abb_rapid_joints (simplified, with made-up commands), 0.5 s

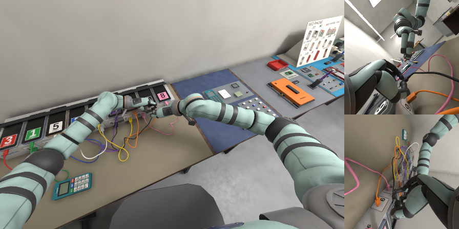R joints 52 45 -55 111 63 -42 -38, 504 -13 864, 69 22 -69, -25 97 5, 18, tips 14 18 90, 14 60 92, 5 37 63. L joints 50 30 -38 72 129 -61 -55, 541 13 834, 2 -56 -83, -13 82 -56, 2, tips 15 -27 90, 16 -47 91, 5 -37 54. Torso joints 219. Base. Head -9 46. Camera 153 -12 1331, 57 -10 -82, -15 -99 2
T_ROB_R: MoveAbsJ [51.8,44.7,-54.9,110.7,63.5,-41.9,-37.8], v10, fine, tool0;
T_ROB_R: g_MoveTo 17.8;
T_ROB_R: Set_thumb [13.8,18.1,90.4];
T_ROB_R: Set_index [14.2,60.1,91.7];
T_ROB_R: Set_middle [5.1,36.8,62.6];
T_ROB_L: MoveAbsJ [49.6,30.0,-38.1,72.1,129.0,-61.2,-54.7], v10, fine, tool0;
T_ROB_L: g_MoveTo 2.4;
T_ROB_L: Set_thumb [15.0,-27.3,90.0];
T_ROB_L: Set_index [16.1,-47.3,91.4];
T_ROB_L: Set_middle [5.4,-37.4,53.8];
Set_torso [218.6];
Set_base [0.0,0.0,0.0];
Set_head [-8.5,45.7];

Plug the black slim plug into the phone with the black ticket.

T_ROB_R: Set_thumb [13.8,18.0,90.5];
T_ROB_R: Set_index [14.2,59.4,91.7];
T_ROB_R: Set_middle [4.7,36.9,62.4];
T_ROB_L: MoveAbsJ [48.0,31.3,-38.7,75.2,122.0,-52.8,-51.6], v30, fine, tool0;
T_ROB_L: g_MoveTo 0.0;
T_ROB_L: Set_thumb [15.1,-30.1,89.1];
T_ROB_L: Set_index [16.7,-43.5,88.8];
T_ROB_L: Set_middle [5.4,-37.4,54.1];
Set_base [0.1,0.1,0.0];
